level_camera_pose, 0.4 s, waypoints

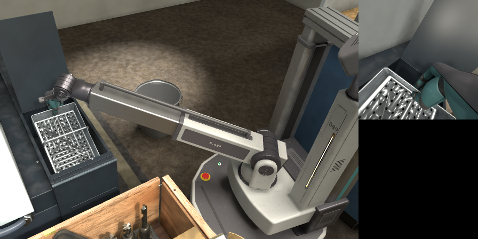R -474 908 1038, -12 99 -5, -60 -3 80, 0, tips 15 39 121, 22 51 120, 4 53 122, -12 52 119, -27 63 107. Camera 1455, 4 66 75, 100 -6 0
R382727509488599495440497580000t500500500i500500500m500500500r500500500l500500500

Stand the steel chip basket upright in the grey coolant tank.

R381753511494599487441507580000t506535478i497484493m501494497r501495498
